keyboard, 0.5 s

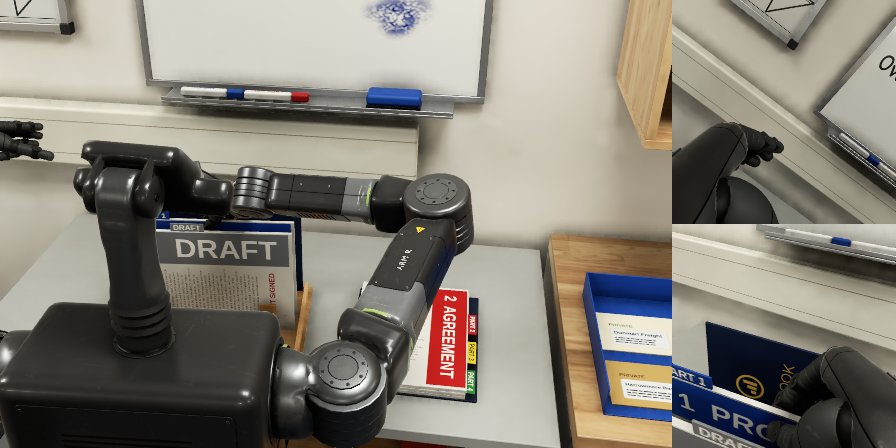R -235 736 1260, -50 85 18, 5 -18 98, 0, tips 16 39 124, 21 54 126, 3 53 124, -12 51 122, -27 52 109. L -510 572 1264, 85 30 43, 44 1 -90, 96, tips 15 12 123, 21 -106 124, 4 -106 125, -13 -107 122, -28 -104 102. Base. Camera 1823, 0 50 86, 100 1 0

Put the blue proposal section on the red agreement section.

R> d12 r58 k7 q3
